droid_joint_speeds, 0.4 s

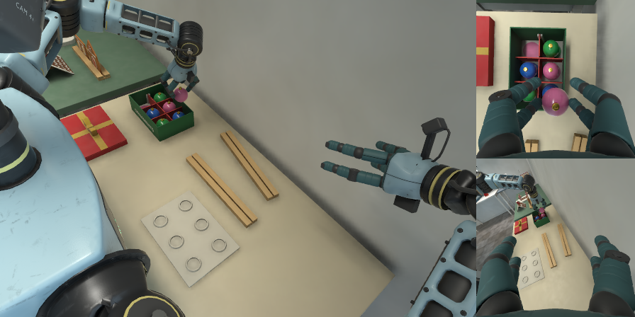R joints 52 49 -19 90 -66 88 -119, 520 -197 355, 14 88 -45, 91 -29 -30, 112, tips 19 -66 131, 19 66 131, -19 66 131, -19 -66 131. L joints 110 56 -124 91 -98 85 35, 505 413 141, -1 39 -92, 100 2 -1, 41, tips 19 29 131, 19 -29 131, -19 -29 131, -19 29 131. Torso joints 699. Base. Camera 103 -323 743, 46 48 -75, 77 -63 7

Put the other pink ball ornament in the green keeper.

[0.00, 0.00, 0.00, 0.00, 0.00, 0.00, 0.00, 0.00, 0.000, 0.000, 0.000, 0.000, 0.000, 0.000, 0.000, 0.000, 0.000, 0.000, 0.000, 0.000, -0.02, 0.12, 0.01, -0.16, 0.11, 0.18, 0.40, 0.63, 0.000, 0.000, 0.000, 0.000, 0.000, 0.000, 0.000, 0.000, 0.000, 0.000, 0.000, 0.000, 0.000, 0.000, 0.000, 0.000]
